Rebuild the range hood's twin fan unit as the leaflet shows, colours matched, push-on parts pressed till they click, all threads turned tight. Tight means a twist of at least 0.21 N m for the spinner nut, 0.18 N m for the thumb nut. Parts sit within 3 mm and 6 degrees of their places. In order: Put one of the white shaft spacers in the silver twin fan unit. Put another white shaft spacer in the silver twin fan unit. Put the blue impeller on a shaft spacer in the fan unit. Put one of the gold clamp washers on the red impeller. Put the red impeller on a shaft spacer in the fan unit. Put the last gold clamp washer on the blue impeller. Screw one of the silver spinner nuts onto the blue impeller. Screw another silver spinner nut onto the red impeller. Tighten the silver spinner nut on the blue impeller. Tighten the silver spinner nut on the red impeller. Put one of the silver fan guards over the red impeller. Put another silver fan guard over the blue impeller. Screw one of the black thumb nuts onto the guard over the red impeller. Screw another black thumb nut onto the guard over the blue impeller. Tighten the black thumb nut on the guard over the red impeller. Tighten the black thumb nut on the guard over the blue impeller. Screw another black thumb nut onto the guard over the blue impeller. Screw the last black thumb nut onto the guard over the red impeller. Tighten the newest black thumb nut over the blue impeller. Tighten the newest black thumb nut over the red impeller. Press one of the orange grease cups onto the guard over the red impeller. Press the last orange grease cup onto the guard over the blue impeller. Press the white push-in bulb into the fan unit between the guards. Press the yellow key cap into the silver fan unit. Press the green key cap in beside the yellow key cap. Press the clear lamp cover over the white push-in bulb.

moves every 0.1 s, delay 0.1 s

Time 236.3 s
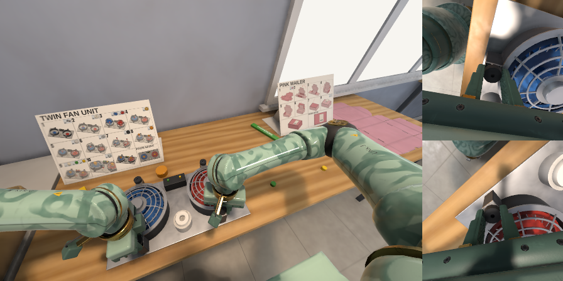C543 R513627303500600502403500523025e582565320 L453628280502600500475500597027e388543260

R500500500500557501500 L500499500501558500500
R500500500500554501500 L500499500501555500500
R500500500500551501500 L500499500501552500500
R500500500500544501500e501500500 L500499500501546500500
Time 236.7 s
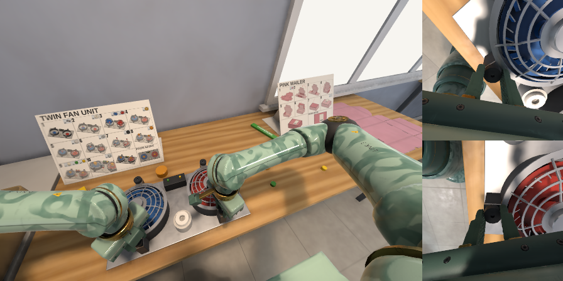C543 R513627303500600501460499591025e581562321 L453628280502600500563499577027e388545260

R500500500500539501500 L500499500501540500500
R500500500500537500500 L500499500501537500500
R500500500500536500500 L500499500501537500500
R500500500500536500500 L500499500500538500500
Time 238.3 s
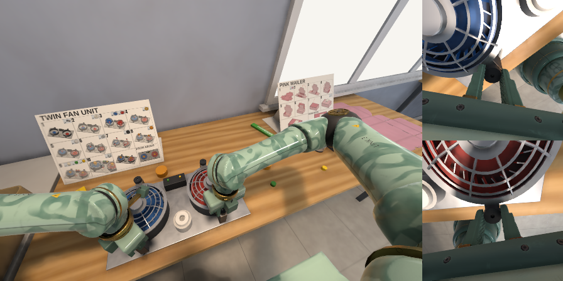C543 R512627303500600501590500543027e580558322 L453628280502600500581499441025e387548258

R500500500500520500500
R500500500500513500500
hold
hold
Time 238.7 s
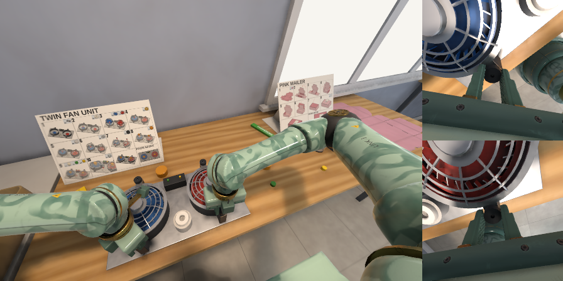C543 R512627303500600501598500519027e580559322 L453628280502600500580499440025e387548258

R500499499500501500510 L500500500500501500510
R500499500500501500508
R500500500
hold
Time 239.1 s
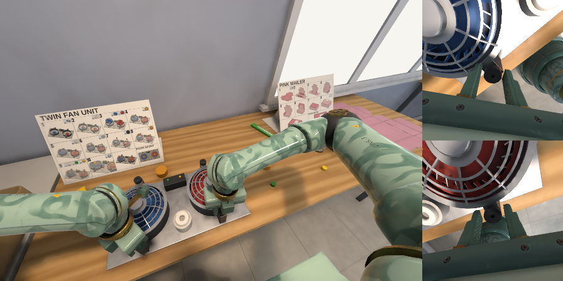C543 R512627303500600501598500517035e581559321 L453628280502600500580499440035e387548258

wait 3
L500499499
L500499498
hold
hold
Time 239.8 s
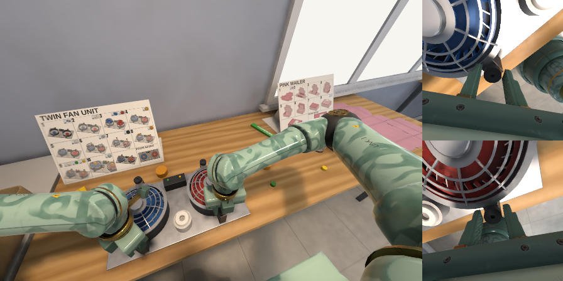C543 R512628303500600501598500517035e580559321 L453628280502600500580499440035e387548258

hold
hold
L500500500500497500500
L500500500500481500500
L500500500500463500500
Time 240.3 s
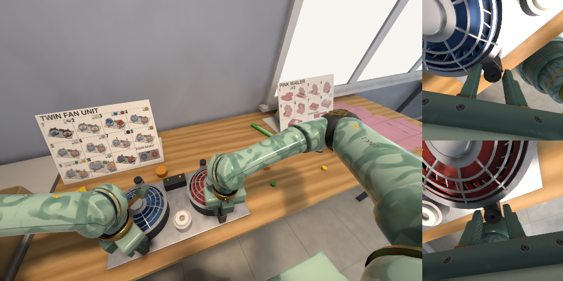C543 R512628303500600501598500517035e580559322 L453628280502600500583499444035e387548258

L500499500500454500500
L500499499500453500500
L500500499500453500500
L500500499500452500500
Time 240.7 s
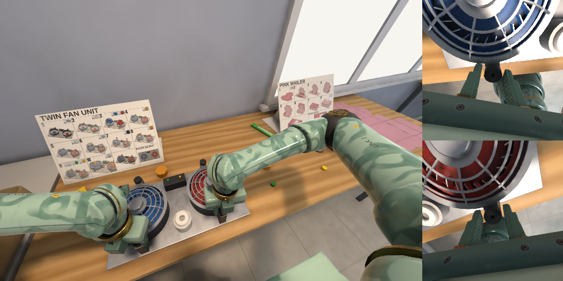C543 R512628303500600501598500517035e580559322 L453628280502600501599498515035e387546259

L500500500500452500500
L501499500500456500465
L501499500500472500500
hold
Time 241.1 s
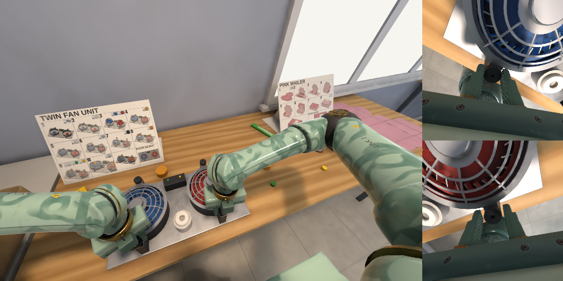C543 R512628303500600501598500517035e580559321 L453628280502600501574498568027e387545259

L500499499500498500500
L500499499500502500500
L500499499500513500500
L500499499500526501500
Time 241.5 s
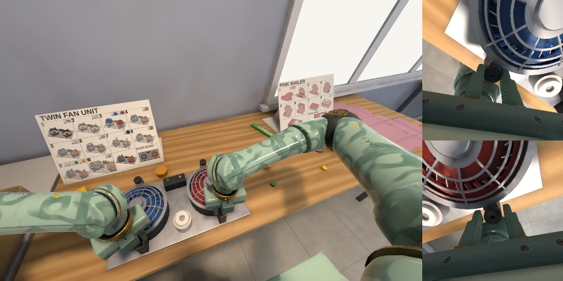C543 R512628303500600501598500517035e580559321 L453628280502600501577498564027e387545259

L500500499500533501500
L500500499500532500500
L500500500500520500500
hold
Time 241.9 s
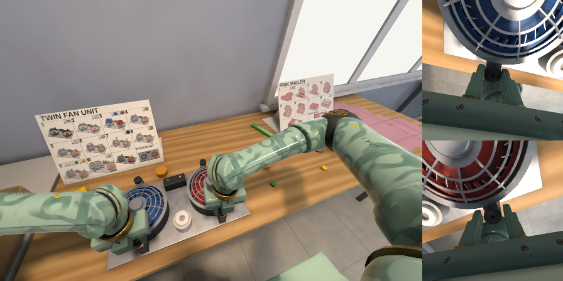C543 R512628303500600501598500517035e580559322 L453628280502600501595498530026e387546259

L500499500500501500500
hold
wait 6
L500499500500507500500
L500499500500516500500
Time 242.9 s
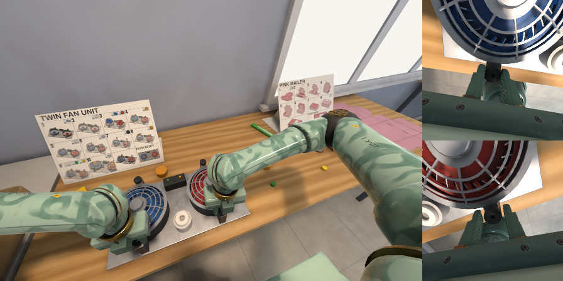C543 R512628303500600501598500517035e580559321 L453628280501600500597498526026e387546259

L500499500500520500500
L500499499500521500500
L500499499500514500500
L500499499500507500500
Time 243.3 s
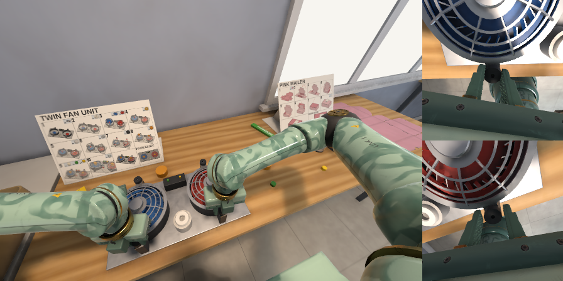C543 R512628303500600501598500517035e580559321 L453628280502600500600498501026e387547259

hold
hold
L500499499500510500500
L500499499500518500500
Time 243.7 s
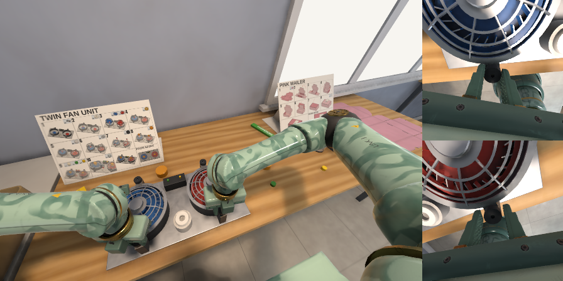C543 R512628303500600501598500517035e580559321 L453628280502600500600498498026e387547259

L500499499500522500500
L500499500500521500500
L500499500500513500500
hold
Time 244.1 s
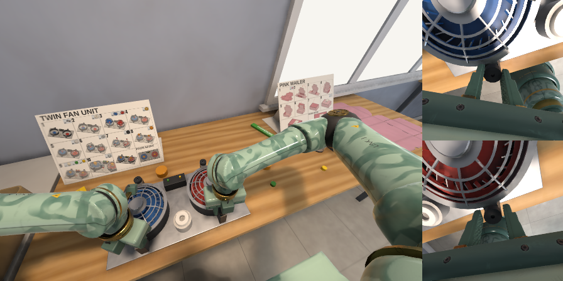C543 R512628303500600501598500517035e581559322 L453628280502600500596498473027e387547259

hold
L500499499501501500510
L500499499501501500508
hold
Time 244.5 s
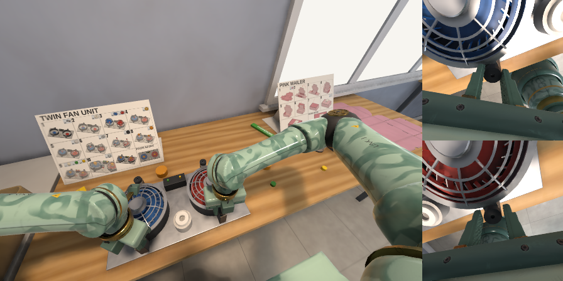C543 R512628303500600501598500517035e581559321 L453628280502600501595499468037e387547258

hold
L500500500
hold
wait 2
R501492499 L500491500
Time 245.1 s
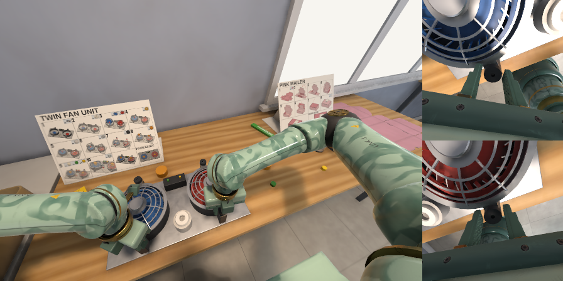C543 R512628303500600501598500517035e580559322 L453628280502600501595499468035e387547258

R501485499500500501500 L500482501
R501484499 L500473508500499500500
R501486500 L500470518501497500539
R506481506 L498479535502494499500
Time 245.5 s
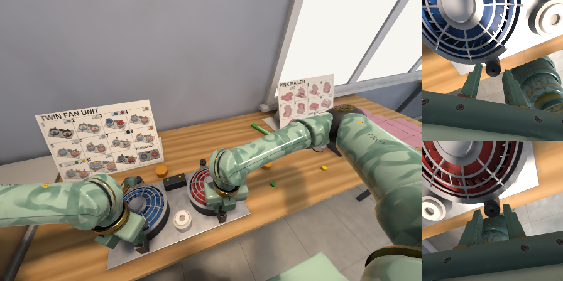C542 R513622303499600501598501517035e581556322 L452620282502600501595499469036e386542258

R513477513500500500539 L497491551503492499500
R524483526500501500500 L497498560504491499500
R534493538500502500500 L497499563505491499500
R540499543500502499500 L497500563506490500500
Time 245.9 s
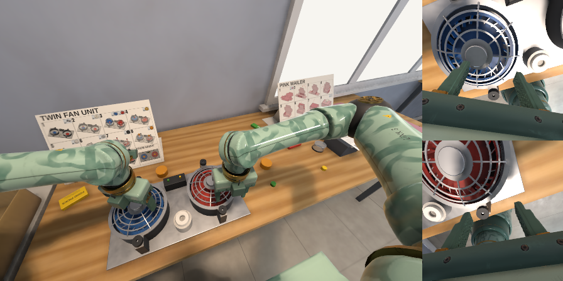C543 R520615311499600501599501517074e590550320 L451616304503600506598499481074e390539262

R541500544500502499500 L496500563506490500500
R541500545501503500500 L496500563506490500500
R541500545501503500500 L495501563506491500500
R541500545 L496507561506491500500e532512521
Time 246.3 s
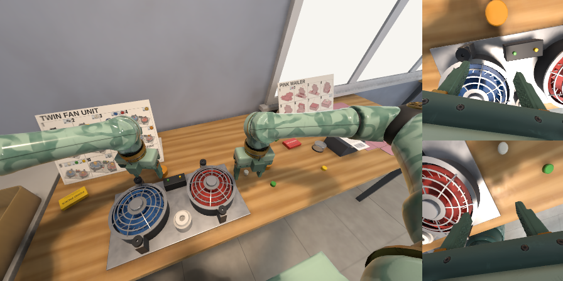C543 R538615330499600501599501513074e606548311 L450616331501599513600499495074e400543271

R541499545500502499500 L496515555506491500500e535517520
R541499545500503499500 L497526540505494500500e530522514
R541501545 L498533524504496501500
R539508542501502500500 L499529511
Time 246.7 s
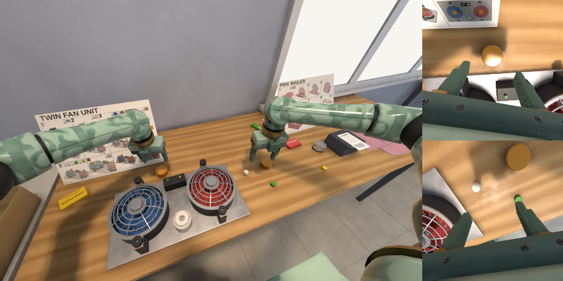C543 R556615348500600500599500510074e613548305 L449624351500598519600499505074e414550278

R535517539501502500500 L500519504
R525527528501502499500 L500510501
R514533516
R506527507
